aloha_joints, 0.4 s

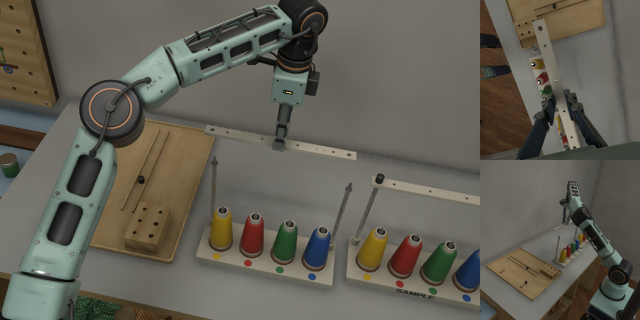R joints 0 56 -79 53 56 102 37, 560 -281 319, 0 1 -100, 100 0 0, 23. Torso joints 387. Base. Camera -209 -309 1028, 69 10 -72, 20 -98 6
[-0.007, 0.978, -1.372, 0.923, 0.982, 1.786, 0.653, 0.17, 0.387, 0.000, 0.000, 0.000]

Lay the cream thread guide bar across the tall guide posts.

[-0.048, 0.953, -1.388, 1.046, 0.949, 1.740, 0.577, 0.00, 0.387, 0.000, 0.000, 0.000]
